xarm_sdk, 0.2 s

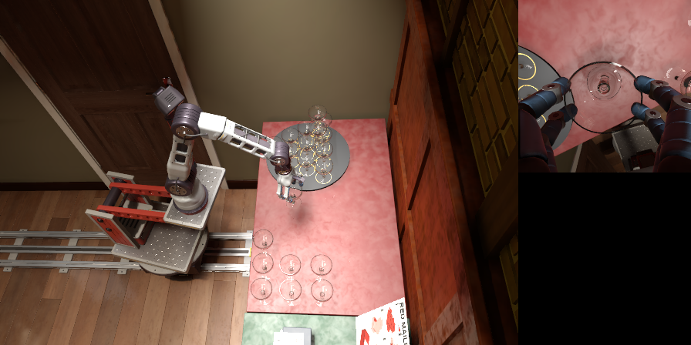R 808 64 214, 13 -4 -99, -29 -96 0, 74, tips 19 -47 147, 18 42 147, -18 42 147, -18 -44 147. Base. Camera 1168 -876 1852, -27 50 -82, 95 28 -13
arm.set_servo_cartesian([808.4, 64.1, 213.8, 179.8, -7.9, -16.7])
arm.set_gripper_position(497)
arm.move_thumb(19.0, -47.4, 146.8)
arm.move_index(18.4, 42.4, 146.6)
arm.move_middle(-18.4, 41.9, 146.7)
arm.move_ring(-18.4, -44.2, 146.9)
base.move(0.0, 0.0, 0.0)

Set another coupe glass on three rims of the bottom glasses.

arm.set_servo_cartesian([799.9, 119.7, 233.8, 179.8, -7.9, -12.2])
arm.set_gripper_position(398)
arm.move_thumb(18.8, -38.4, 146.7)
arm.move_index(18.4, 26.0, 144.8)
arm.move_middle(-18.4, 25.9, 144.9)
arm.move_ring(-18.4, -25.4, 144.9)
